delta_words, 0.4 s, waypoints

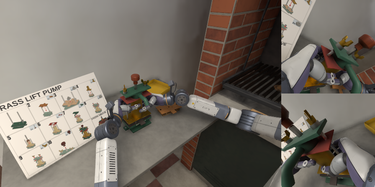R -25 482 618, -82 33 -46, -48 1 88, 52, tips 13 13 124, 20 81 126, 3 81 126, -13 77 122, -28 76 109. L -44 444 607, 80 11 58, 59 0 -81, 51, tips 13 -12 124, 20 -79 125, 4 -79 126, -13 -78 122, -28 -73 109. Base. Camera 592, -1 55 84, 100 3 0

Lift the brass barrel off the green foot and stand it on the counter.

R up 38 near 1 tipaway 1 ccw 1 close 15t507544486i501475495m501485497r501494499l500500500 L right 1 up 38 near 3 tipaway 1 tipright 1 close 15t509455486i500524495m500516496r500507499l500500500
